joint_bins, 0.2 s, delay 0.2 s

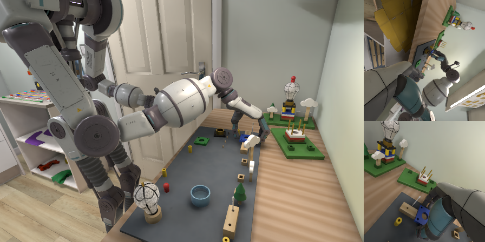R joints 37 12 -44 93 -1 -83 53, 691 16 41, 0 1 -100, 99 -16 0, 62, tips 21 16 153, 30 99 155, 6 99 154. L joints -33 19 0 119 128 -44 40, 319 127 146, 30 -72 62, -69 29 66, 119, tips 21 14 152, 30 -130 154, 6 -130 154. Torso joints 564. Base. Camera 632 -689 415, -26 88 -40, 96 25 -7

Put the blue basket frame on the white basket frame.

128 128 128 128 128 128 128 127 128 131 128 128 127 128 128 127 128 128 128 128 128 128 128 128 255 128 128 128 128 128 128 128 128 128 128 128 128 128
